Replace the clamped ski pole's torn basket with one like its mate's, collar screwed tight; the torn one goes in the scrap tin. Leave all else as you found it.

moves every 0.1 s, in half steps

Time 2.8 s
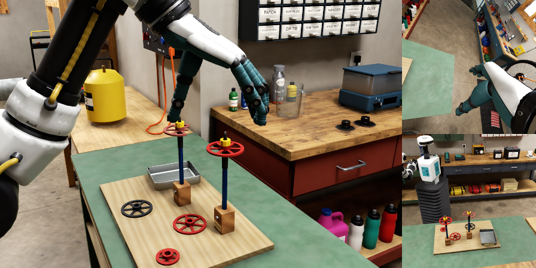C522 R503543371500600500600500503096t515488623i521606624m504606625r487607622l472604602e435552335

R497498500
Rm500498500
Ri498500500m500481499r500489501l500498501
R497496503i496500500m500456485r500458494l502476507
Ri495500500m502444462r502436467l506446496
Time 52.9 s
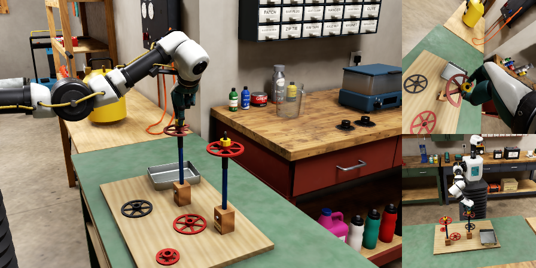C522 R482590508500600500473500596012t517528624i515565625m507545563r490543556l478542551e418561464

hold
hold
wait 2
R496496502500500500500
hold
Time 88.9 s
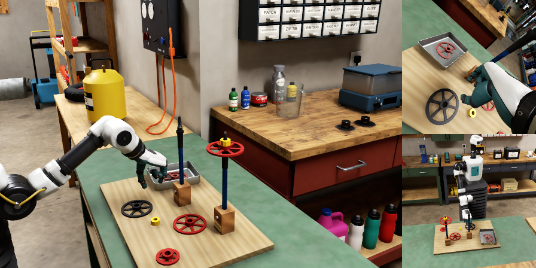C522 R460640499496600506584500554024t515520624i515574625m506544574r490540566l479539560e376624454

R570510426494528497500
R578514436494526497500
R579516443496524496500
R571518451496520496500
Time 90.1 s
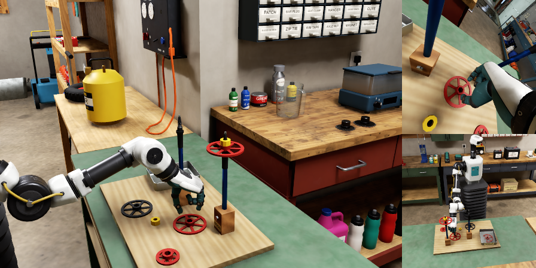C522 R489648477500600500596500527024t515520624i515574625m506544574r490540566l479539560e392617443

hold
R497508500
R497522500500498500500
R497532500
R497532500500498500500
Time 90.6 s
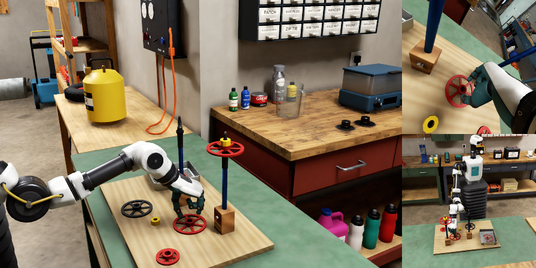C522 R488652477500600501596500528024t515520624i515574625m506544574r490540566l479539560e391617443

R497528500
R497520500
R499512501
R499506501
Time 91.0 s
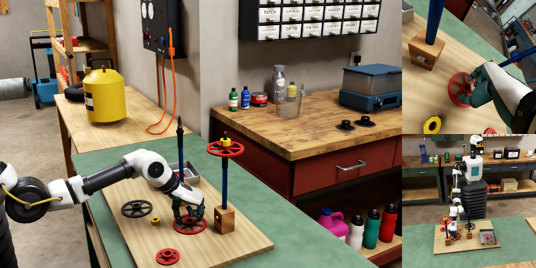C522 R488658477500600500596500529024t515520624i515574625m506544574r490540566l479539560e390618443

hold
R497498500
hold
hold
Rt500505500i500496500
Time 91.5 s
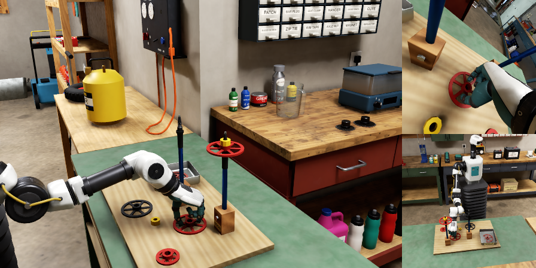C522 R488658477500600500596500529024t515520624i515574625m506544574r490540566l479539560e390618443

hold
hold
Rt500504500i500497500
Rt500504500i500497500
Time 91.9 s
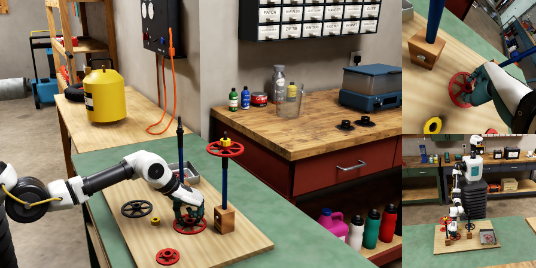C522 R488658477500600500596500529017t515525624i516570625m506544574r490540566l479539560e390618443

Ri500497500
Rt500504500i500497500
Rt500499500i500496500
Rt500503499i500498499
Rt500508498i500493498m500500497r500500498l500500498
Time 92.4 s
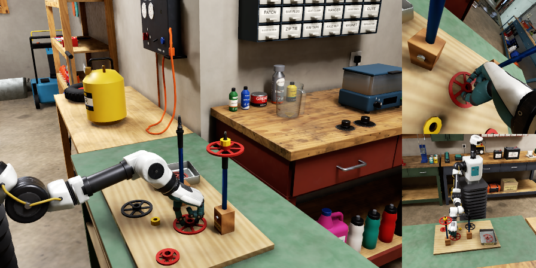C522 R488658477500600500596500529014t515527624i516568625m506544574r490540566l479539560e390618443

Rt501514496i501490497r500500497l501500497
Rm500500497
R497492500i502489497m500500497r500500497l501501497
R493478502t500509498i501491498m500500497r500500497
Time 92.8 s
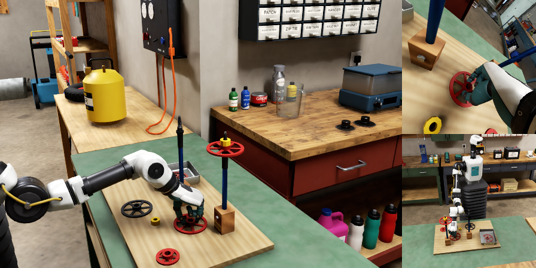C522 R488658477500600500596500529011t515529624i516568625m506544570r490540563l479540556e390618443

R490460505499498499500t500504499i500494499m500500497l500500498
R485440508t500503500i500496500m500500497r500500497l500500498
R479426511500498500500m500500497l500500498
R477410514r499501498
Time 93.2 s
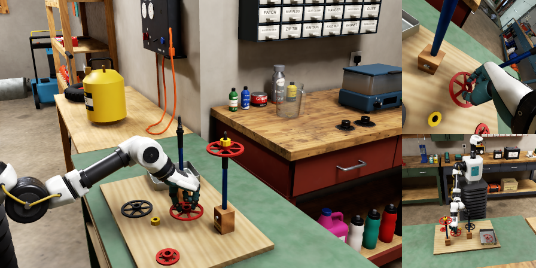C522 R485646479500600500595500530013t515528624i515568625m506544567r491540559l479540554e390618443

R477400514t501506499i501494499l500501499
R477390514500498500500t501508498i501492498m500501499
R479390514t501509498i501491498m500501498r500501498l500501499
R486386512t500510497i501490497l500501498
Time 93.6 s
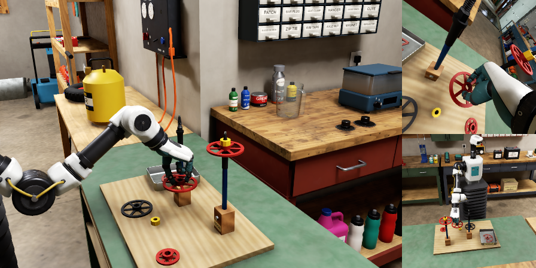C522 R482627481501600500595499531012t515529624i515567625m506544565r490541558l478541553e393615447

R492388512t501511497i502489497m500500498
R498388511t500510498i501490498r500501499
R502388510499498501500t500506499i500495499
R506388511t500505499i500495499m500500501r500501500l501500501
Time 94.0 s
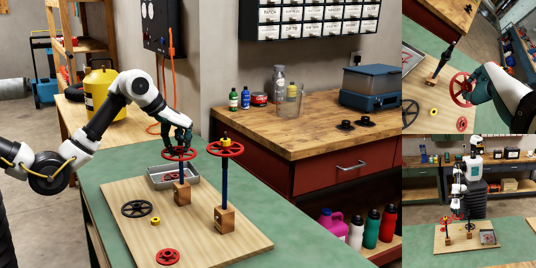C522 R482601484500600500595500531012t515529624i515568625m507544563r490542557l478542551e401605454

R509390517500498500500r500500501l501499501
R510392528500496500500m500500502l501499502
R507398539500494500500
R501416561500490500500
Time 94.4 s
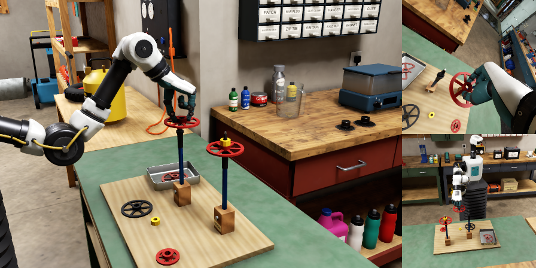C522 R484580490500600500594500534012t515528624i515568625m507544565r490542558l479541553e409590463

R494440578500488500500
R487474583501486499500
R486502571501488499500
R488520549500492500500
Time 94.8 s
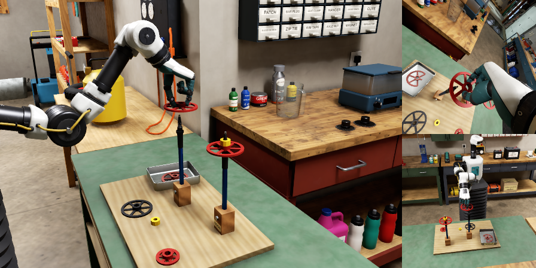C522 R482577506499600500590500543012t515528624i515568625m507544565r490542558l479541553e407581474

R491524527
R495518512
hold
hold
R494496500
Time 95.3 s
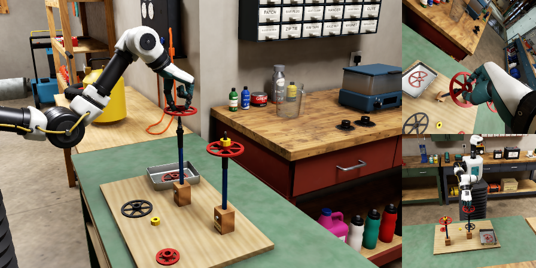C522 R482580508499600500590500543012t515528624i515568625m507544565r490542558l479541553e405583475

hold
R496498502501498499500
R496504502501496499500
R494514500499494499500
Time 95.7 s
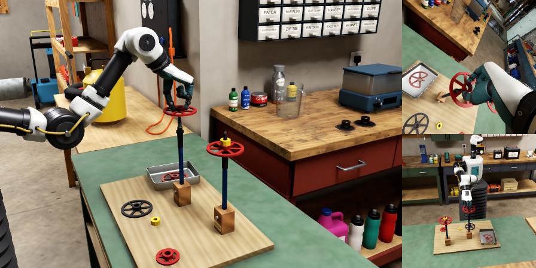C522 R482581508500600501590500545012t515528624i515568625m507544565r490542558l479541553e405584475

R494524500499494499500
R494532500500494500500
R497536500
R497534500
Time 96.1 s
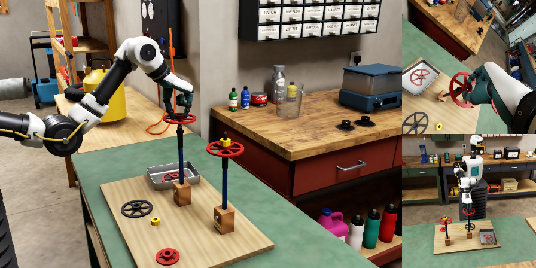C522 R481587508500600500588500548012t515528624i515568625m507544565r490542558l479541553e404589473

R496530502
R496522502
R497516500506500503500
R499510499512500505500
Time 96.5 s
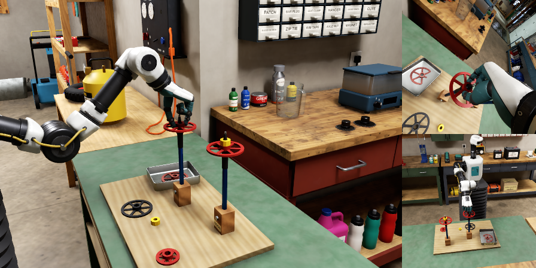C522 R481593509499600502588500548013t515528624i515568625m507544565r490542558l479541553e402592472

R500508497519500509500
R500506497520500510500
R499504499516500509500
R497504500
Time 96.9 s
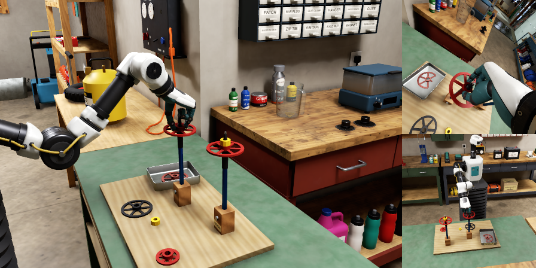C522 R481595508493599514588500548013t515528624i515567625m507544565r490542558l479541553e404594467

R497502500
R497500500501500501500m500500501r500500501
Rt500508498i501493498m499500500r499500500
Rt501509498i502492498m500500499r500500499l500500499
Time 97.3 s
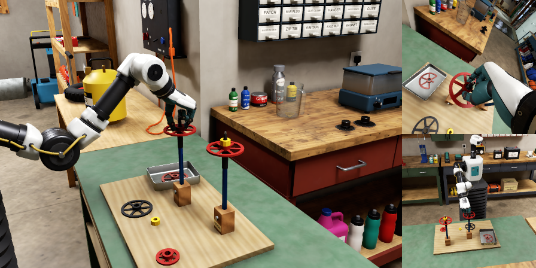C522 R481595508492598516588500548013t515528624i515567625m506544566r490542559l479541553e404595466

Rt500507498i501493498
Rt500502500i500498500m501500500r501500500
Rt500499500i499501500m500500501r500500501l500500501
Rt500497500i500504500
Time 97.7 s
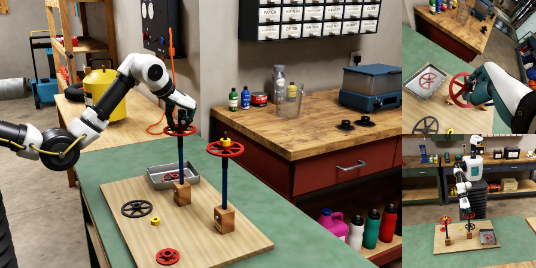C522 R481596508492598516588500548014t515527625i515568625m507544565r490542558l478541553e404595466

Rt500495500i500506500
Rt500492500i500508500m500499503r500500502l501499502
Ri500508501m500500506l501499504
Rt501496500i500502500m500500506l500500503
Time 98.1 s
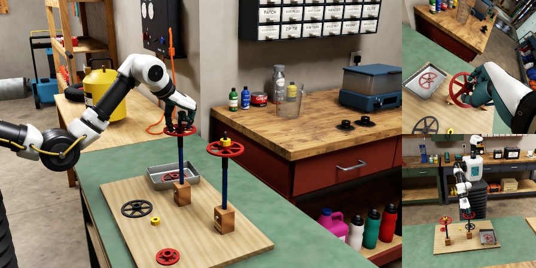C522 R481596508492598515588500548025t514520624i515576625m506544569r490542560l479540556e404595466

Ri500499500m500500505r500500502l500500503
Rm500500503
R497494500r500500502l500500502
R497484500i500499500m500500501r499500502
R497470500t500501500m500500501l500500501
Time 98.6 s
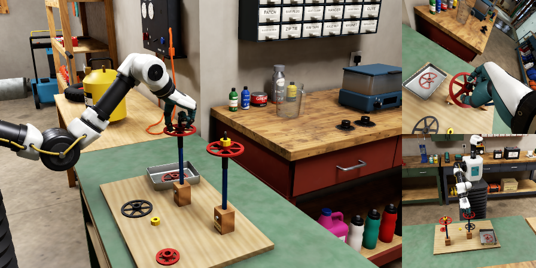C522 R481596508492598515588500548025t515519624i515575625m506544573r490542562l478540558e405594466

R496454502r500500502
R496444502
R496434502r500499501l501499501
R497432497499500499500r500499501
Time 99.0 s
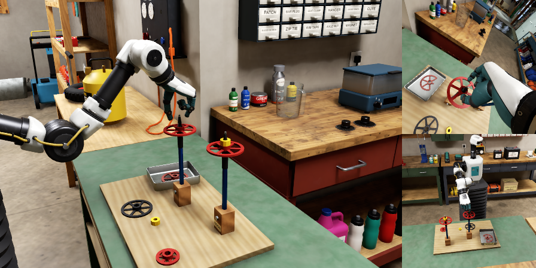C522 R481587508492598515588500548024t515520624i515574625m506544574r490542564l478540559e407588468

R496444475
R493466448497498497500r500499501
R489500423494498497500
R486530411493498496500
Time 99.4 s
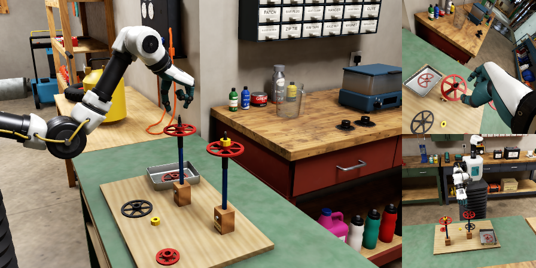C522 R480578499493599513587500549024t515520624i515574625m506544574r490540566l479539560e410587463

R482560419493498496500
R479580434493498496500
R475592453494498497500
R476600464494498497500
